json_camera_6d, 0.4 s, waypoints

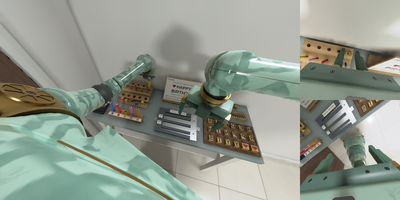R 165 67 402, 0 62 79, 81 46 -36, 110. L -6 -164 817, 13 16 98, 97 21 -16, 31. Base. Camera 1488, 0 -62 -79
{"right": {"position": [0.165, 0.067, 0.402], "rotation": [0.587, -0.638, 0.499, 0.809, 0.462, -0.363], "gripper": 0.110}, "left": {"position": [-0.006, -0.164, 0.817], "rotation": [0.227, -0.965, 0.129, 0.966, 0.206, -0.159], "gripper": 0.031}, "base": [0.000, 0.000, 0.000]}

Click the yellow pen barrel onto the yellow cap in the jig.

{"right": {"position": [0.165, 0.068, 0.402], "rotation": [0.587, -0.637, 0.499, 0.809, 0.462, -0.363], "gripper": 0.110}, "left": {"position": [-0.005, -0.138, 0.849], "rotation": [0.227, -0.966, 0.123, 0.965, 0.206, -0.161], "gripper": 0.031}, "base": [0.000, 0.000, 0.000]}
